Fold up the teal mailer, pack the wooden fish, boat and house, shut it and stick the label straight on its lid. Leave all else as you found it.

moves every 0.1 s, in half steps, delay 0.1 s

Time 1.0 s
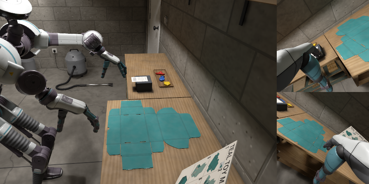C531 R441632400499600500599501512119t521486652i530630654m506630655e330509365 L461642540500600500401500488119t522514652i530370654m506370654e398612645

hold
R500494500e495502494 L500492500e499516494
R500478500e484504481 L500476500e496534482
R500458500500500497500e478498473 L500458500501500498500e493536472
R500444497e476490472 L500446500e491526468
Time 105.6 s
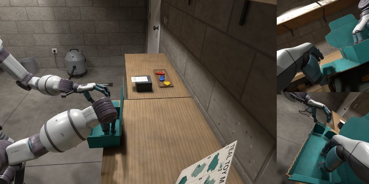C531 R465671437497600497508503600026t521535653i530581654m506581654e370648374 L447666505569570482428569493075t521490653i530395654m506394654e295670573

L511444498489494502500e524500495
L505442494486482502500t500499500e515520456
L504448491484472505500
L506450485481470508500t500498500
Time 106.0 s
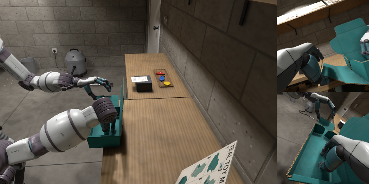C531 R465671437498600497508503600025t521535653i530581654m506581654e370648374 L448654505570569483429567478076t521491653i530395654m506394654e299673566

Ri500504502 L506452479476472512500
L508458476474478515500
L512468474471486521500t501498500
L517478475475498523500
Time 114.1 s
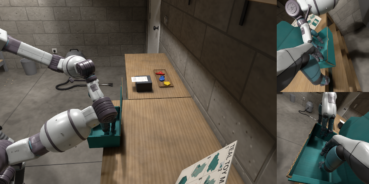C531 R465671438498600497508503600025t521535653i530581655m506581655e370648374 L449665475519598509457500590074t521489653i530395655m505394655e357636577

L520506510500540500500
L521508509503540500500
L522508504502534501500m500501499
Ri501508502 L522510497499524504500
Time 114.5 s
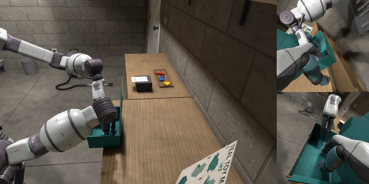C531 R465671438498600497508503600025t521535653i530581655m506581655e370648374 L453665476522597505481500598075t521489653i530394655m505394655e360632577

L524512491500514507500i500500499m501501499
L525514487500506510500m501500500
L521512489501502508500m500499500
Ri500508501 Li500501500
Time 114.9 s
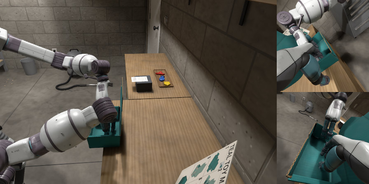C531 R465671438497600497508503600025t521535653i530581655m506581655e370648374 L457667474516599502491500600074t521489653i530393654m506395654e365630571

L506504499
Li500502500
Rm500506503
L504504501499500502500t503480501i500500501m500510501
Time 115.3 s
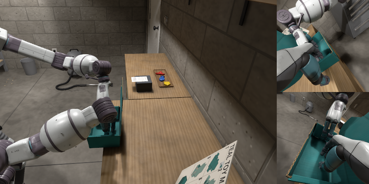C531 R465671438498600497508503600026t521535653i530581654m506581654e370648374 L457667474516599502491499600075t521489653i530394654m506394654e366630571

Ri500507502 Lt501482502m498507503
Lt501482501i500512501m498507503
Lt502481499i502507502m498508502
Lt503480498i502509501m499509501
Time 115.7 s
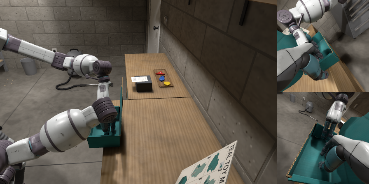C531 R465671438498600497508503600026t521535653i530581655m506581655e370648374 L457667474516599502491500600044t524466654i530400656m504402658e366630571

Lt503481497i503509501m499509500
Lt501489498i501511500
Ri500506501 Lt501492499i499511500
L503502500t500487496i498511499
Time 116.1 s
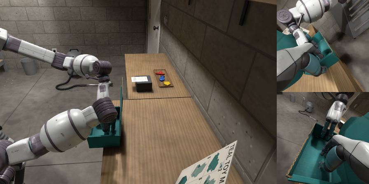C531 R465671438497600497508503600025t521535653i530581655m506581654e370648374 L457667474516599502491500600021t526451653i532410657m503410658e366630571

Lt500484494m500504500
Lt499485494
Ri500507502m500507503 Lt498484494m500504500
hold
Lt497481492i499512498m503513497
Rm500507503 Lt497480492i499511499
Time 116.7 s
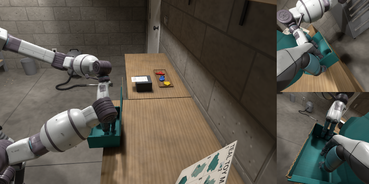C531 R465671438498600497508503600025t521535653i530581655m506580654e370648374 L457667474516599502491500600017t525449652i531411657m502412658e365630571

Lt497479491
Lt498478491m501510498
Lt498477491
Lt498476490
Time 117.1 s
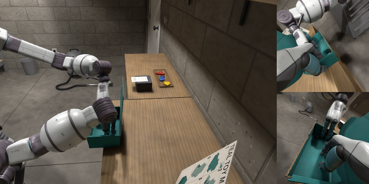C531 R465671438497600497508503600025t521535653i530581655m506581655e370648374 L457667474516599502491500600013t524449652i531415657m504415658e365630571

Rm500508503
hold
hold
hold
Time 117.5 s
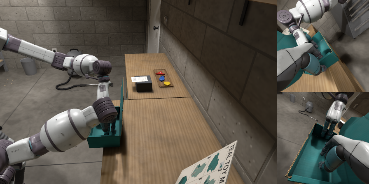C531 R465671438497600497508503600025t521535653i530581655m506581655e370648374 L457667474516599502491500600012t524448652i531415657m504415658e365630571

Rm500508502 L506508495499500504500
L506514492500500507500
L506518492497500510500
L505520494493500510500
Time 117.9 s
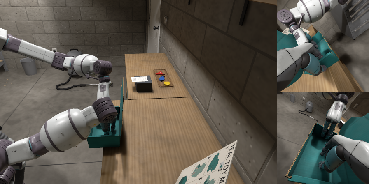C531 R465671438497600497508503600026t521535653i530581655m506582654e370648374 L457667474514599501491500600012t524448652i530415657m504415658e366630570

Rm500506502 L504520495485500506500
Rm500505503 L502516497479500501500
L504516495483500500500t495494497
Lt495493496
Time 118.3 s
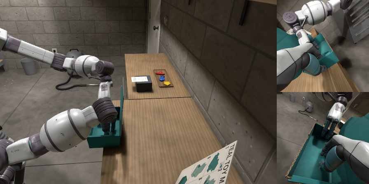C531 R465671438497600497509503600026t521535653i530580655m506582654e370648375 L457668474511599491491510599011t523447652i530415657m504415658e364633571

Rm500505503 L504514491499500502500t495493496i500508499
Lt496489495i500507499
Ri501508501 Li500505498m501505497
Lt498484494i500516496m502515494
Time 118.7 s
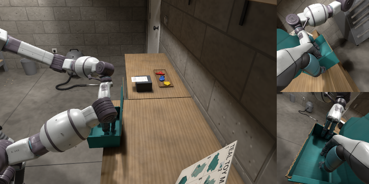C531 R465671438498600497508503600026t521535653i530580655m506582655e370648374 L457668474511599487491514599012t520451652i530419657m504419657e362634571

Rm499504502 Lt498480493
hold
Lt500481493i500507497m500507497
Rm500504503
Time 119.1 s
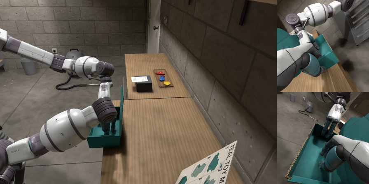C531 R465671438498600497508503600026t521535653i530582654m506582654e370648374 L457668474511599488491513599004t519449652i531426655m506425655e362634571

Ri500506502
hold
hold
Ri500506501m500504502
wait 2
Ri500505501 Lt500491497i500504499m500504499
Lt500501500i500501500m500501500
Li500499500m500499500
hold
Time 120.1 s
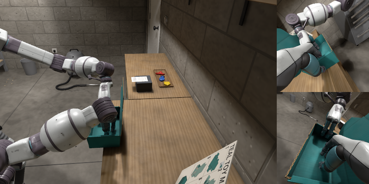C531 R465671438498600497508503600026t521535653i530581655m506581655e370648374 L457668474511599488491513599006t519451652i531425655m505424656e363634570

Lt500499500i500498500m500498500
Rm500503502 Lt500499500i500498500
Lt500504500i500495500m500495500
Ri500504501 Lt501509500i499496500
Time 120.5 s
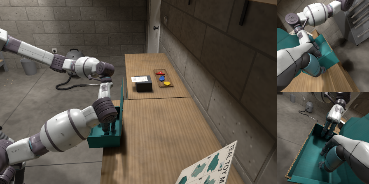C531 R465671438498600497508503600026t521535653i530581655m506581655e370648374 L457669474511599488491513599010t519453653i531423655m505423655e363634570

Lt502511500i499498500m500498500
Lt502507500i499501499m500501499
hold
hold
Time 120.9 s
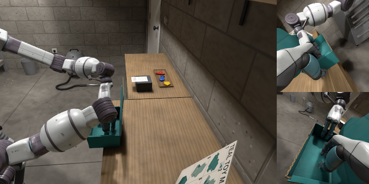C531 R465671438498600497508503600026t521535653i530581655m506581654e370648375 L457669473511599488491513599023t521463653i530420655m505419655e363635570

L503500500502500501500t500500501
L504496498506500502500
Ri499503501 L505490496512500501500
L504484495519500502500
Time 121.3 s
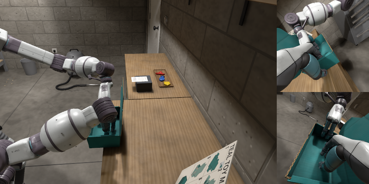C531 R465671438497600497508503600026t521535653i530581655m506581654e370648375 L457668473510599492491509599022t521464654i530421654m505420654e364633570

L504468495519500502500
L505448496513500502500e529460502
L508438506506498505500e526460505
L513440520502500511500e522462504
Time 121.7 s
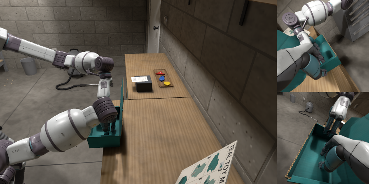C531 R465671438497600498508503600026t521535653i530581655m506581654e370648375 L457658474509600501490499600022t521464654i530421654m505420654e370625570

L515462524498500513500
L514490521499500512500
L510516513498500509500
L508524506499500504500
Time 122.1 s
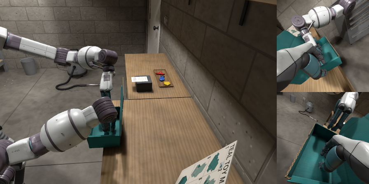C531 R465671438497600497508503600025t521535653i530581655m506581654e370648375 L459653477502600500491500600022t521464654i530421654m505420654e372622570

L504528501
L503532500i500499501
Ri500503501 L503538502
L504542505i500496502
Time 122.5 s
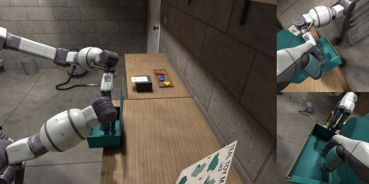C531 R465671438498600497508503600026t521535653i529581655m506581655e370648375 L459654477501600498490502600020t521464654i530424653m505422654e372623569

L504544505
Li500494502m501498501
Ri501502501 L504530505i500493503
L504506505
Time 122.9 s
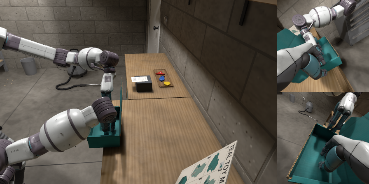C531 R465671438498600498508503600026t521535653i529581655m506581655e370648375 L459655477501600498490502600021t521464654i530424653m506421654e372623569

Rm501503502 L504486508506496502500i500492503
L503470510501490506500
Rm500504502 L501464516497482510500i500500499m499500500
L497476520494472515500i500504499
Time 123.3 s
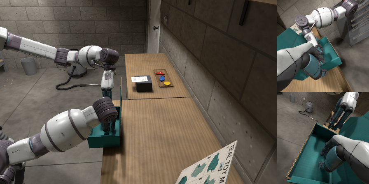C531 R465671438497600498508503600025t521535653i530581655m507580655e370648375 L458649480496600498483501599025t521464654i530417656m506420655e372621571

L498488526492468517500i500504499
L498492529491466518500
L497490528490466517500
Ri500503501m499504502 L495492526490466517500
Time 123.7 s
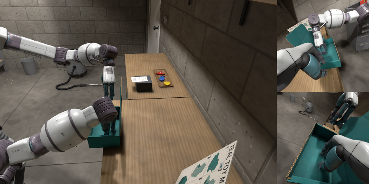C531 R465671438497600498508503600025t521535653i530581655m506580655e370648375 L457646485486598489460504591023t521464654i530421655m505420655e367623576

L495494529491466518500e473504532
Ri499503500 L497492528490466520500e473502532
Rm499504501 L495494529490466520500
L497494528490466517500
